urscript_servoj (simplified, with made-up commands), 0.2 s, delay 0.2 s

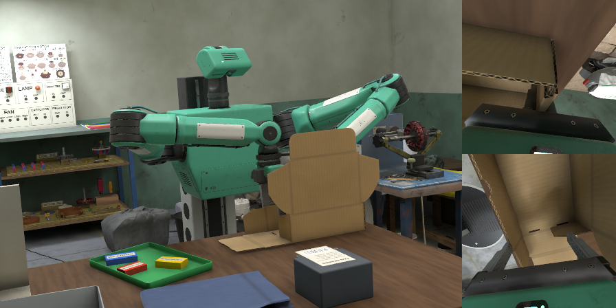R joints 106 27 -101 107 -83 82 -5, 537 -61 79, 9 0 -100, 99 -11 9, 109. L joints 114 38 -124 119 65 -59 87, 591 159 27, 51 -3 -86, 6 100 1, 9. Torso joints 473. Base. Camera 2002 -819 472, -91 40 -14, 41 91 -6
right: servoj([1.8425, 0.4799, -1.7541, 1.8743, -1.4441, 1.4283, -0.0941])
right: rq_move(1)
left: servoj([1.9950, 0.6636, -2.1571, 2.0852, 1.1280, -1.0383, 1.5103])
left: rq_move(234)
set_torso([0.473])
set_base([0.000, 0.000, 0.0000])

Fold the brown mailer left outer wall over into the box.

right: servoj([1.8348, 0.4761, -1.7556, 1.8567, -1.4371, 1.4289, -0.1111])
right: rq_move(0)
left: servoj([1.9514, 0.6684, -2.1794, 2.1051, 0.9506, -1.0219, 1.5956])
left: rq_move(255)
set_torso([0.472])
